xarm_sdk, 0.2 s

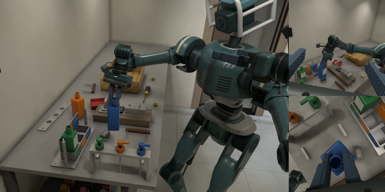R 502 -193 239, 32 16 -93, 44 -90 0, 21. L 398 226 554, 5 -100 -7, -99 -4 -14, 110. Base. Camera 961 572 748, -56 -68 -47, -79 61 6
right.set_servo_cartesian([502.5, -193.2, 239.0, 179.9, -20.8, 26.1])
right.set_gripper_position(163)
left.set_servo_cartesian([397.9, 225.7, 554.0, -116.7, -81.1, -151.0])
left.set_gripper_position(850)
base.move(0.0, 0.0, 0.0)

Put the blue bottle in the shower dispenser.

right.set_servo_cartesian([527.3, -232.1, 258.0, 180.3, -21.2, 23.0])
right.set_gripper_position(0)
left.set_servo_cartesian([397.8, 225.5, 553.9, -116.7, -81.1, -150.9])
base.move(-0.1, 0.1, 0.0)
